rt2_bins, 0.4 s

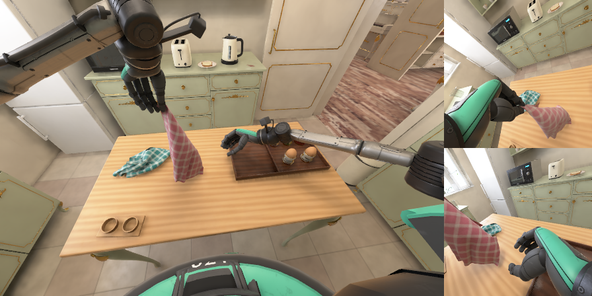R 487 -89 118, -25 75 -61, 95 30 -1, 34, tips 15 22 125, 21 72 125, 4 71 126, -13 72 122, -28 74 109. L 460 100 348, -1 0 -100, -87 -49 1, 0, tips 15 -43 125, 22 -53 126, 3 -47 125, -13 -47 122, -28 -49 110. Base. Head -8 46. Camera 91 -11 564, 67 -10 -74, -14 -99 0

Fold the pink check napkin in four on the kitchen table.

0 128 128 128 128 128 128 163 128 128 128 128 128 128 128 128 128 128 128 128 128 128 128 128 128 129 128 128 110 254 128 128 128 128 128 128 128 128 128 128 128 128 128 128 128 128 128 128 128 128
